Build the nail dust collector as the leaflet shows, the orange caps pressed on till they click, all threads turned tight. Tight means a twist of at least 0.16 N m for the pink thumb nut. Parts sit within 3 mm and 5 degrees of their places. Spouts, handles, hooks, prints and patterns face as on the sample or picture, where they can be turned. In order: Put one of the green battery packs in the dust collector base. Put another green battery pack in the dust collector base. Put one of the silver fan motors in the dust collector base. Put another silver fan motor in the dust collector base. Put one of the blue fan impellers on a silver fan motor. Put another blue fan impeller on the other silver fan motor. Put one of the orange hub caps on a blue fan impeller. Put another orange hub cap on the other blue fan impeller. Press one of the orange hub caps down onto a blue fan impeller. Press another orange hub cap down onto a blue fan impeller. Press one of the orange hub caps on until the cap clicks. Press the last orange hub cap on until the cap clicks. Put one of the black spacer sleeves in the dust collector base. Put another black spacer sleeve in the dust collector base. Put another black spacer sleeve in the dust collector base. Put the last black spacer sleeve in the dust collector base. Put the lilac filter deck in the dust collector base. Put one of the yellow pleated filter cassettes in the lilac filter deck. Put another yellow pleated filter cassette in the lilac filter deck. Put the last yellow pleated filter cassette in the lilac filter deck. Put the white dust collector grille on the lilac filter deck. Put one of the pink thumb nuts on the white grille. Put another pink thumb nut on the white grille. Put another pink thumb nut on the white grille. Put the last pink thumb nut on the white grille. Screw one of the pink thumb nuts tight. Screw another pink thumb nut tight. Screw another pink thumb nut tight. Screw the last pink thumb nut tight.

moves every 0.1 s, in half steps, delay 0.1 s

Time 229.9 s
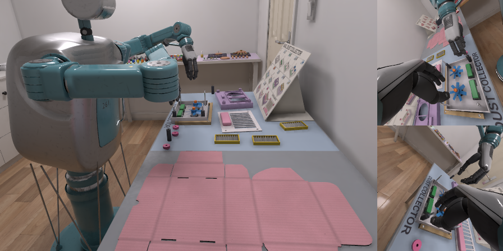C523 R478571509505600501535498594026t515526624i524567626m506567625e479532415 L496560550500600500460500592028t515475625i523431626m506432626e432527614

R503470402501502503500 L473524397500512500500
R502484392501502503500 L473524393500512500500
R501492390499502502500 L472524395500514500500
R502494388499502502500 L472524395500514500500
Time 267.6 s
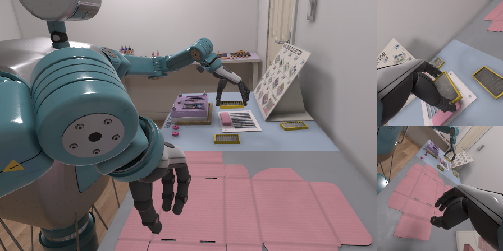C523 R487558325500600500544500590026t515526624i524567626m506567625e414528281 L532572491501600500401501511083t515502625i523402627m506404625e457545543

L434486586
L435486587e382366518
L435486587
L434486589
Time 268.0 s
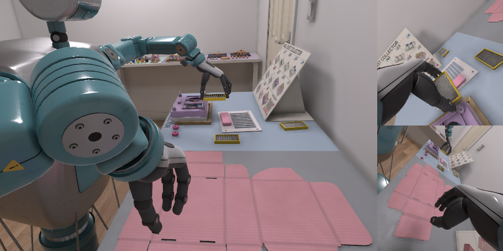C523 R487558325500600500544500590026t515526624i524567626m506567625e414528281 L518570509500600500401500510083t515502625i523402627m506404625e432520551

L434486589
L434488589
L446508574t498493501m500508500
L466544547502500501500
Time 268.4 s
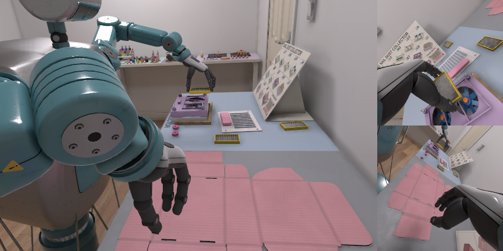C523 R487558325500600500544500590026t515526624i524567626m506567625e414528281 L504567528501600500400501510083t515502625i523402627m506404625e411503547

L484560521
L494554506
L500534500
hold
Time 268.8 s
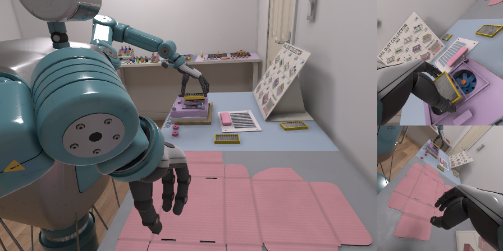C523 R487558325500600500544500590026t515526624i524567626m506567625e414528281 L499577534500600500400500510084t514502625i523402627m506405625e408503546

L500504500
hold
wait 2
Lt501492501
hold
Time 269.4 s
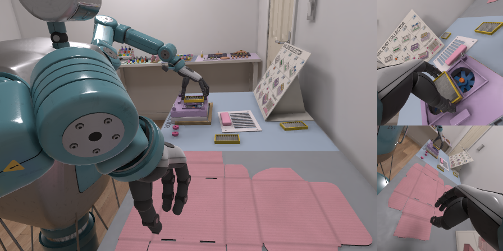C523 R487558325500600500544500590026t515526624i524567626m506567625e414528281 L499579534500600500400500510084t514502625i523402627m506405625e409503546

hold
L503502499498498499500
L503506499497498498500
L502508501
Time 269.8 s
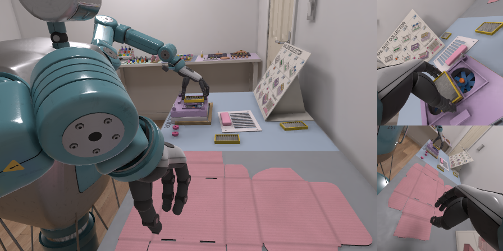C523 R487558325500600500544500590026t515526624i524567626m506567625e414528281 L499579534501600500400501509083t515502625i523402627m506405625e409503546

L502508501
L500508500
L500508500
Lt499493501
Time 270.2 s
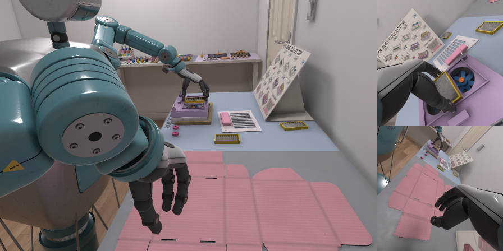C523 R487558325500600500544500590026t515526624i524567626m506567625e414528281 L500581534501600499400501509084t515502625i523402627m506405625e410504547

hold
hold
L500502500t499496500m500504500
L500504500t500499500m500499500
Lt500501500i500499500
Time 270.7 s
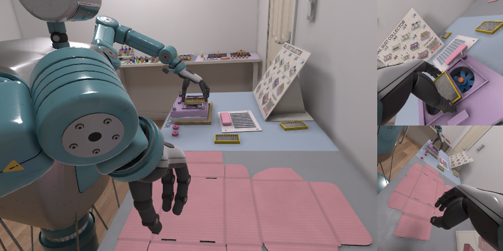C523 R487558325500600500544500590026t515526624i524567626m506567625e414528281 L500581534501600499400501509085t515503625i523402627m506405625e410504547

Lt500501501i500498500m500498500
Lt500501500i500498499m500498500
Li500501500
hold
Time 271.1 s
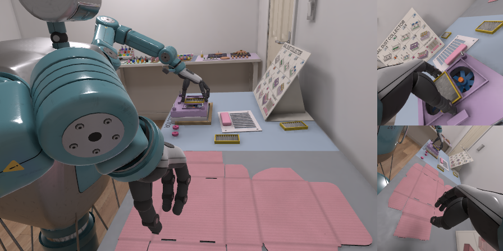C523 R487558325500600500544500590026t515526624i524567626m506567625e414528281 L500581534501600499400501509088t515506625i523402627m506403625e410504547

hold
L503474495
L510450485t501500500i500497499m500498500
L530450457500496500500t501502500i500494498m500495500e516502505
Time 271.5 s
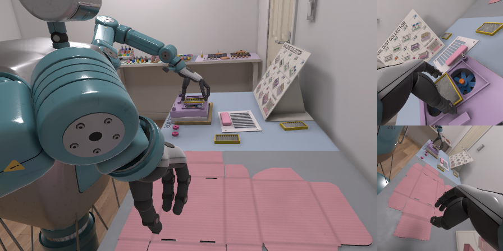C523 R487558325500600500544500590026t515526624i524567626m506567625e414528281 L500578533501600499400501509087t515506625i523405627m506402625e410504547

L549466430500492500500t500504499i501492498m500494500e547520516
L561482411500492500500i501492498e573546523
L563492408502492501500
L563496408502492501500t500501500i500497499
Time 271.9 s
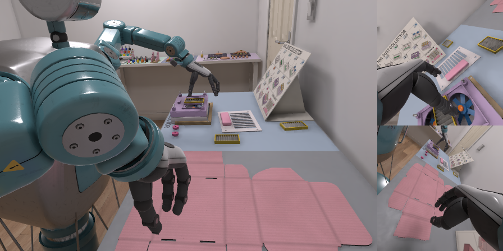C523 R487558325500600500544500590026t515526624i524567626m506567625e414528281 L510572518501600499400501504096t515509624i524398626m506396625e418508549

L565496409500490500500t500501500
L563498412500490500500
L557498418500492500500
L545498434500496500500
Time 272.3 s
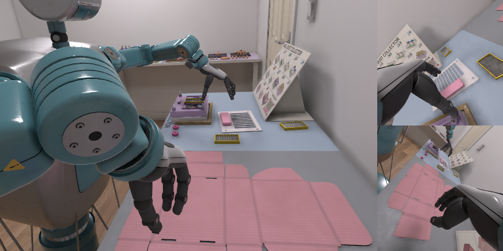C523 R487558325500600500544500590026t515526624i524567626m506567625e414528281 L524571500500600500400500497096t515510624i523397625m506396625e443533549

L530498453502496501500
L513500475
L505500492
hold
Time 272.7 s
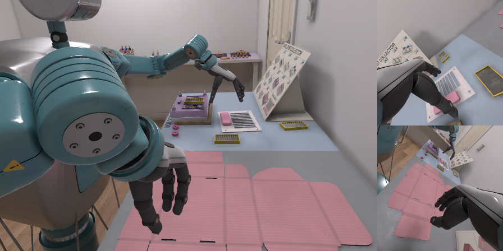C523 R487558325500600500544500590026t515526624i524567626m506567625e414528281 L529570491500600500400500494096t515510624i523397625m506396625e458546541

hold
L498502499
R500498500 L498500499
Re503508499 L500498500e500500504
R500498500e506518499 Le505508503
Re508526498 L500500500e510518504
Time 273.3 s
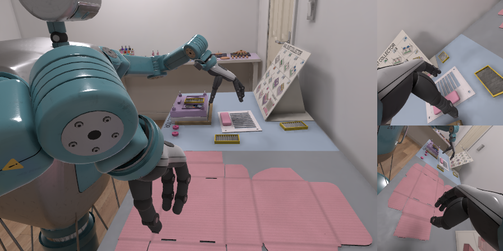C523 R487558325500600500544500590026t515526624i524567626m506567625e414528281 L529570491500600500400500495096t515510624i523397625m506396625e459546542

Re510530499 Le515524502
Re511530498 Le515524502
R500500500e510524499 L500500500e512520500
R500502500e507516500 Le507514500
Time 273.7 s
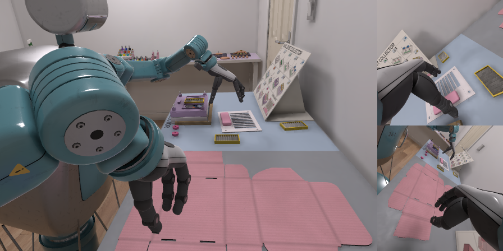C523 R487558325500600500544500590026t515526624i524567626m506567625e416534281 L529571491500600500400500495096t515510624i523397625m506396625e461550542

hold
R500500500
hold
hold
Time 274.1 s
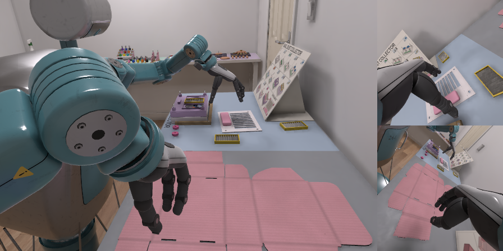C523 R487558325500600500544500590026t515526624i524567626m506567625e417536281 L529570491500600500400500495096t515510624i523397625m506396625e462552542

hold
L504500500
L520494498
L544492495
L572506491
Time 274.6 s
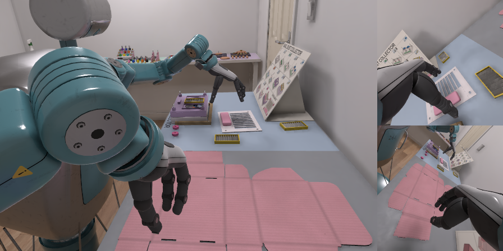C523 R487558325500600500544500590026t515526624i524567626m506567625e417536281 L531570491500600500400500495096t515510624i523397625m506396625e464552541

L595520489
L605528488
L607530488499500497500
L607532488
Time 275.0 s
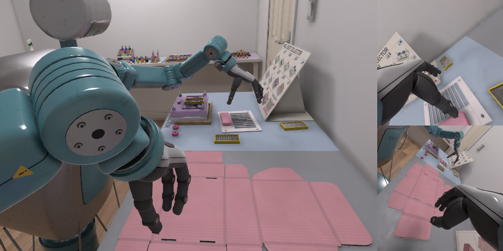C523 R487558325500600500544500590026t515526624i524567626m506567625e417536281 L549573489499600500400499495096t515510624i523397625m506396625e476557531

L610532487
L610532487
L607530488
L605530488
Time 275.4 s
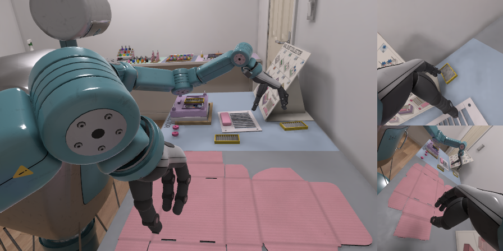C523 R487558325500600500544500590026t515526624i524567626m506567625e417536281 L572580486499600499400499495096t515510624i523397625m506396625e488558517

L596528490
L568532493
L537532498
L516520501
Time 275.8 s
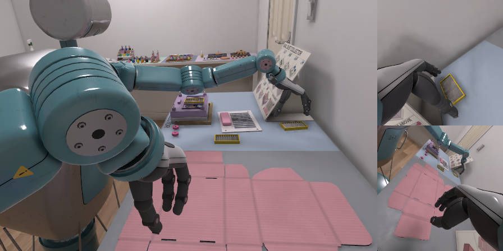C523 R487558325500600500544500590026t515526624i524567626m506567625e417536281 L591586484499600499400499495096t515510624i523397625m506396625e498552499

hold
hold
L500502500
hold
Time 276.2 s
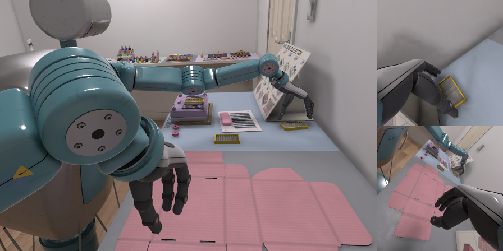C523 R487558325500600500544500590026t515526624i524567626m506567625e417536281 L593588484500600500400500495096t515510624i523397625m506396625e498552497

hold
hold
L499514502
L499530502500498500500
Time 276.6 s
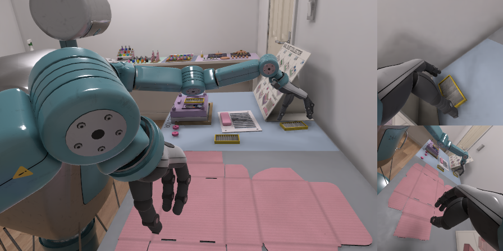C523 R487558325500600500544500590026t515526624i524567626m506567625e417536281 L593589484500600500400500495096t515510624i523397625m506396625e498553497

L500534500
L498528499t500497501i500501500m500503500
L500516500t500495501i500503500m500505500
L499508502m500505500
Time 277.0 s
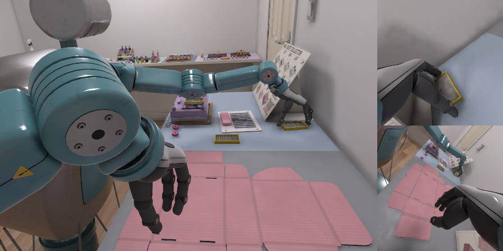C523 R487558325500600500544500590026t515526624i524567626m506567625e417536281 L592595484500600500400500494095t515509624i523400626m506397625e498556497

Lt500496500i501499499m500505500
Lt500496500i501497498m500505500
Lt500498500i501492498m500505500
Lt500501500i500492498m500505500
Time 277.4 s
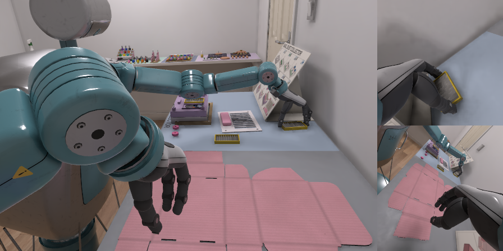C523 R487558325500600500544500590026t515526624i524567626m506567625e417536281 L592596484500600500400500494085t515504624i524404627m506404625e497556498

Lt500498500i500495498m500501500
Lt500492501i500501500m500502500
Lt500487502i500504501m500503500
L498486499m500505500
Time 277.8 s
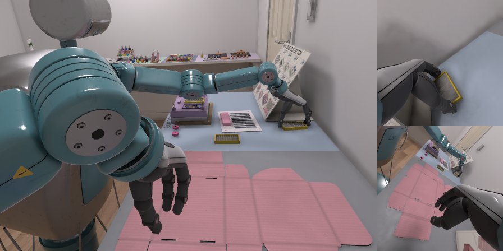C523 R487558325500600500544500590026t515526624i524567626m506567625e417536281 L592596484500600500400500494086t516503625i524399625m506404625e497556498

L496460500500502500500t499490501i500503501m500508500
L476442501t499492500m500509500e493488538
L444440502500504500500
L416450506
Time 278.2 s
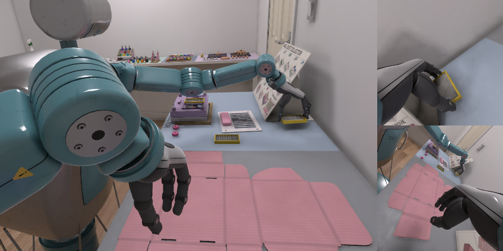C523 R487558325500600500544500590026t515526624i524567626m506567625e417536281 L589587484501600500400501495083t516501625i524402626m506403625e497555501

L400456508499504502500
L397462513499504502500
L398466523499504502500
L401472537499504502500
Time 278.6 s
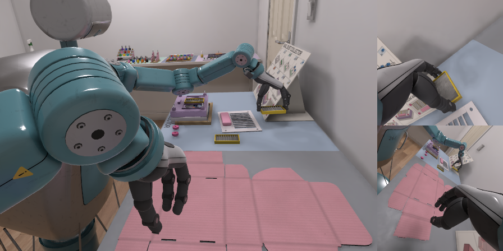C523 R487558325500600500544500590026t515526624i524567626m506567625e417537281 L569578486501600500400501498083t516501625i524402627m506403625e487558518

L405478549499506502500
L412484560
L419488572501504503500e412468575
L424490579501504503500
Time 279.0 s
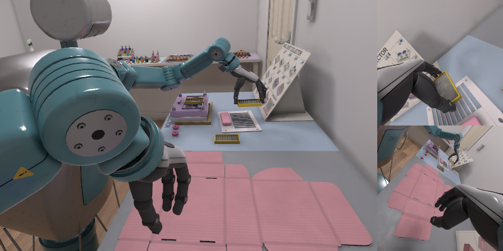C523 R487558325500600500544500590026t515526624i524567626m506567625e417537281 L549574497501600500400501501083t515501625i524402627m506403625e473557534

L424492582499504502500
L425494580499504502500
L425492580499504502500
L425490578499504502500e376364521
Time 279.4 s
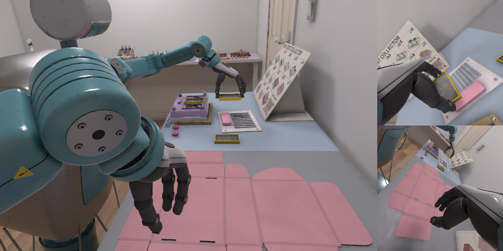C523 R487558325500600500544500590026t515526624i524567626m506567625e417536281 L533572514501600500400501504083t515501625i524402627m506403625e450544548

L426490579e385374498
L427492582500502500500e395408486
L426492583500504500500e407440482
L424492582500504500500e415466481
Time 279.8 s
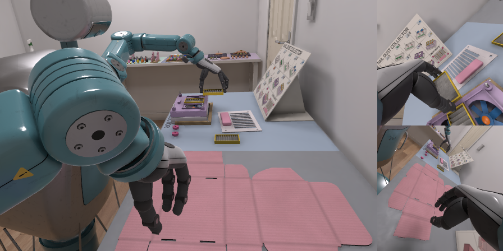C523 R487558325500600500544500590026t515526624i524567626m506567625e417537281 L518570531501600500400501507083t515501625i524402627m506403625e425519549

L427492582500504500500
L437506569
L453530551
L471544531501502503500
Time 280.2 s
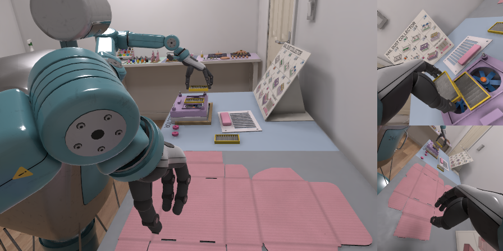C523 R487558325500600500544500590026t515526624i524567626m506567625e417537281 L503571546501600499400501509083t515501625i524402627m506403625e409515546

L488546511
L499532502
L500516500
L500504500
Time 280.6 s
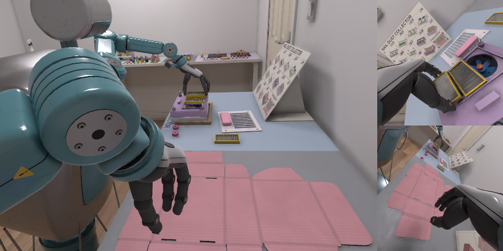C523 R487558325500600500544500590026t515526624i524567626m506567625e417537281 L501579549500600499400500510083t515501625i524402627m506403625e407517546

hold
hold
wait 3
L498502499498498496500
L497506498497498493500
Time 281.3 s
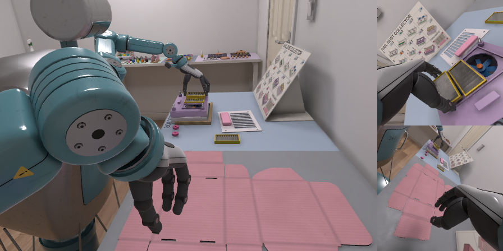C523 R487558325500600500544500590026t515526624i524567626m506567625e417537281 L501579549500600499400500510083t515501625i524402627m506403625e407517546

L497508498498498496500
L498508499
L499508502
L500508500
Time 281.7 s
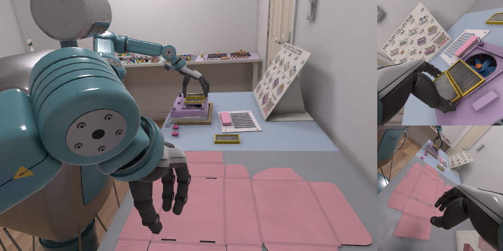C523 R487558325500600500544500590026t515526624i524567626m506567625e417537281 L500580549503600498400503509083t515501625i524402627m506403625e406517545

hold
L500502500
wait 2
Lt500493501i500501500m500507500
L500504500t500498500m500502500
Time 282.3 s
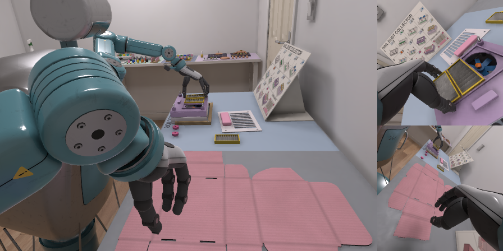C523 R487558325500600500544500590026t515526624i524567626m506567625e417537281 L500581549502600498400503509083t515501624i524402627m506404625e406517546

Lt500501500i500499500m500499500
Lt500501500i500498500m500498500
Lt500502500i500498499m500498500
Lt500502500i500498499m500498500
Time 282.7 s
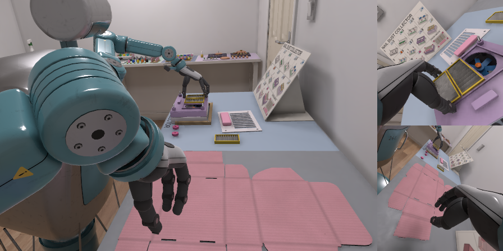C523 R487558325500600500544500590026t515526624i524567626m506567625e417537281 L500581549502600498400503508087t515503624i524400626m506402625e406517546

Lt500502500m500497500
Li500496499m500498500
hold
L501486498i500496499
L503462492t500502500m500499500
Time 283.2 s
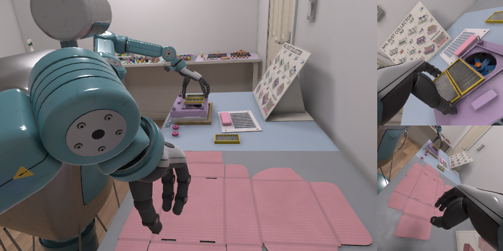C523 R487558325500600500544500590026t515526624i524567626m506567625e417537281 L500582549503600498400503509092t515506624i524399626m506399625e406517546

L509454470
L519468436
L528488411t500503499i500498499m500497500
L530504401500502500500i500499500
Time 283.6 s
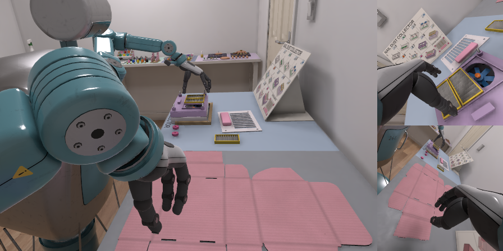C523 R487558325500600500544500590026t515526624i524567626m506567625e417537281 L502574542503600498400503508095t515508624i524397625m506399625e407514545

L529514398t500502500
L529516398500502500500
L531516399e566528518
L531514399499500502500i500499500e575554524
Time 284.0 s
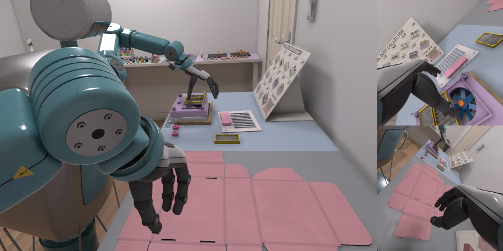C523 R487558325500600500544500590026t515526624i524567626m506567625e417537281 L509576521502600499400502510096t515511623i524397625m506396625e417511546

L531516399499500502500e589578524
L531516399500502500500e601608517
L531514399500502500500
L532514402
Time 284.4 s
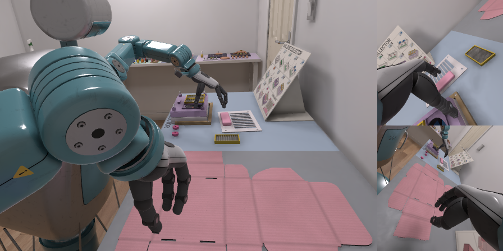C523 R487558325500600500544500590026t515526624i524567626m506567625e417537281 L515579499501600499401501510096t515510624i524397625m506396625e435528551

L530516401e624650446
L529516398e619616424
L529514398502502501500e609580418
R500502500 L527516406
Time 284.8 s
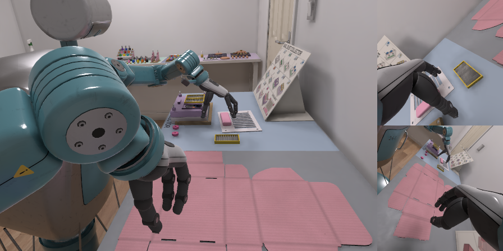C523 R487558325500600500544500590026t515526624i524567626m506567625e417536281 L522582479501600499401501510096t515510624i524397625m506396625e461558541

L520522427
L511530460
L504526483
L500514496
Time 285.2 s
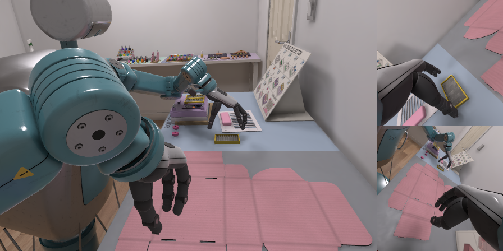C523 R487558325500600500544500590026t515526624i524567626m506567625e417537281 L526587463500600500401500511096t515510624i524397625m506396625e474567528

hold
hold
hold
hold
L500516500
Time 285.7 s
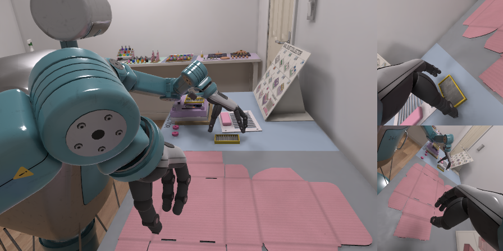C523 R487558325500600500544500590026t515526624i524567626m506567625e417537281 L526589463500600500401501511096t515510624i524397625m506396625e474568528

L500532500500498500500
L502536501
L500530500t500495501i500501500m500503500
L500516500t500492501i500504500m500505500
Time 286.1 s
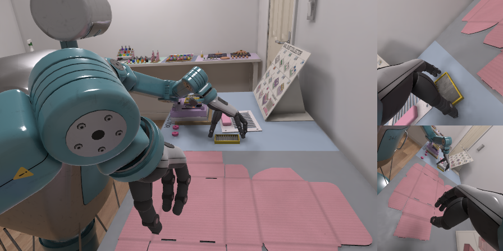C523 R487558325500600500544500590026t515526624i524567626m506567625e417537281 L527595463500600500401500510096t515510624i524397625m506396625e472570528

L500506500i500503500m500505500
Lt500495500i500499499m500505500
Lt500501500i501493498m500505500
Lm500505500
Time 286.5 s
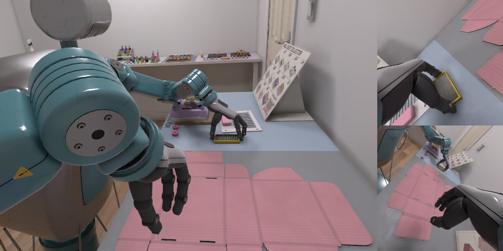C523 R487558325500600500544500590026t515526624i524567626m506567625e417537281 L527596463501600500401501510086t515504624i523403627m506402625e471571528

Lm500505500
Lt500495500i500497499m500501500
Lt500490501i500501500m500501500
Lt500487502i500503501m500504500
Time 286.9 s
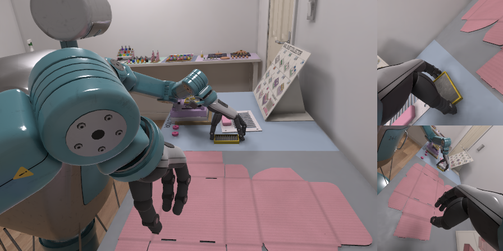C523 R487558325500600500544500590026t515526624i524567626m506567625e417537281 L527596463500600500401500510087t515504624i524399626m506405625e471571528

Lt500490501m500506500e503488507
Li500501500m500508500e506468513
L500500500e507454519
Le508450517
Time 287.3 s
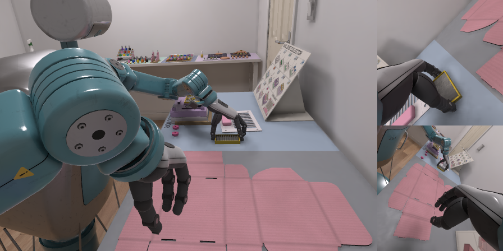C523 R487558325500600500544500590026t515526624i524567626m506567625e417537281 L527596463501600500401501510083t515501625i524402627m506404625e472568530

Le506452516
Le506454513
Le505456510
Le505462508
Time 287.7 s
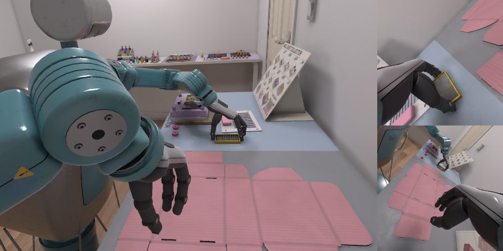C523 R487558325500600500544500590026t515526624i524567626m506567625e417537281 L527596463501600500401501510083t516501625i524402626m506404625e474558533

hold
hold
hold
L500474500
